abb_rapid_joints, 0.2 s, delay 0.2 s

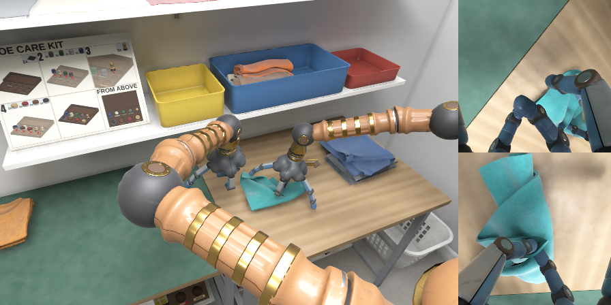R joints 16 85 -109 73 95 -60 -73, 779 30 46, 3 18 -98, -62 77 12, 0, tips 0 -8 177, 139 0 161, -2 12 177, -138 0 161. L joints 43 97 -109 89 88 -59 -133, 823 251 157, 26 -6 -96, 97 -3 26, 48, tips 0 38 179, 140 0 161, -1 -30 179, 23 0 138. Torso joints 341. Base. Camera 85 512 920, 72 -27 -64, -35 -94 1
T_ROB_R: MoveAbsJ [15.9,85.1,-109.2,72.5,95.1,-60.4,-72.8], vmax, fine, tool0;
T_ROB_R: g_MoveTo 0.0;
T_ROB_R: Set_thumb [0.0,-8.0,177.3];
T_ROB_R: Set_index [138.6,-0.2,161.3];
T_ROB_R: Set_middle [-1.8,11.5,177.4];
T_ROB_R: Set_ring [-138.3,-0.3,161.5];
T_ROB_L: MoveAbsJ [42.6,96.8,-108.5,89.4,87.9,-58.8,-133.4], vmax, fine, tool0;
T_ROB_L: g_MoveTo 47.6;
T_ROB_L: Set_thumb [0.0,37.5,179.1];
T_ROB_L: Set_index [139.7,0.0,161.0];
T_ROB_L: Set_middle [-0.5,-29.7,178.6];
T_ROB_L: Set_ring [22.8,0.1,137.5];
Set_torso [341.2];
Set_base [0.0,0.0,0.0];

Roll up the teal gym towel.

T_ROB_R: Set_thumb [0.0,3.3,170.3];
T_ROB_R: Set_index [139.7,-0.2,160.3];
T_ROB_R: Set_middle [-0.1,-3.0,168.9];
T_ROB_R: Set_ring [-138.9,-0.3,160.8];
T_ROB_L: Set_thumb [0.0,37.6,179.1];
T_ROB_L: Set_index [139.8,0.0,161.2];
T_ROB_L: Set_middle [-0.5,-30.0,178.7];
T_ROB_L: Set_ring [22.6,0.1,137.8];
Set_base [0.0,0.1,0.0];
